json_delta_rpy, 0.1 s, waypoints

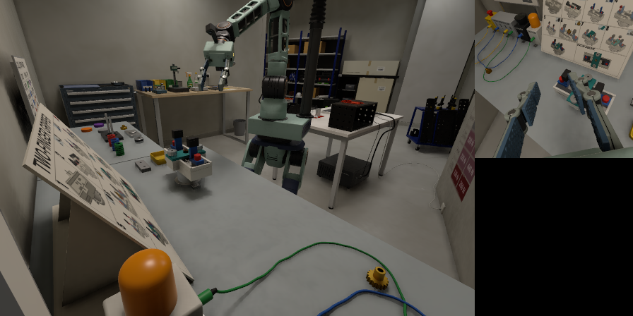R 494 -50 298, 77 27 -57, 34 -94 0, 50. Base. Camera 1094 353 349, -82 -42 -38, -46 89 1

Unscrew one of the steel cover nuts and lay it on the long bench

{"arm": {"position": {"x": 0.0, "y": -0.6, "z": -0.7}, "rotation": {"roll": 0.1, "pitch": 0.3, "yaw": -0.5}}, "base": {"forward": 33.7, "left": 35.5, "turn_left": 0.0}}
